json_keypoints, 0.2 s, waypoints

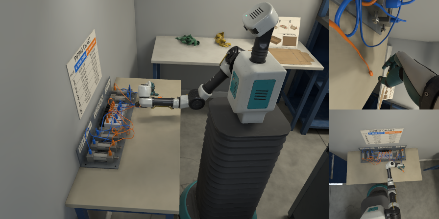R 430 -429 920, -67 -42 -61, 53 -85 1, 13, tips 15 27 124, 15 66 125, 6 44 75, -10 40 66, -22 39 60. Base. Camera 467 962 1864, -6 -79 -61, -100 6 2
{"arm": {"points": [509.9, -378.1, 993.2, 421.0, -414.8, 919.5, 438.5, -442.8, 919.8], "thumb": [14.7, 26.9, 124.4], "index": [15.3, 66.3, 125.4], "middle": [6.3, 43.6, 74.8], "ring": [-9.7, 40.2, 65.8], "little": [-21.7, 39.0, 59.6]}, "base": [0.0, 0.0, 0.000]}

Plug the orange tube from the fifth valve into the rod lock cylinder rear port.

{"arm": {"points": [502.9, -381.5, 977.4, 413.0, -418.3, 905.0, 430.7, -446.5, 904.9], "thumb": [14.8, 26.9, 124.4], "index": [14.4, 67.1, 125.4], "middle": [6.2, 43.0, 75.2], "ring": [-9.8, 40.2, 65.9], "little": [-21.5, 39.0, 59.7]}, "base": [-0.1, -0.1, 0.000]}
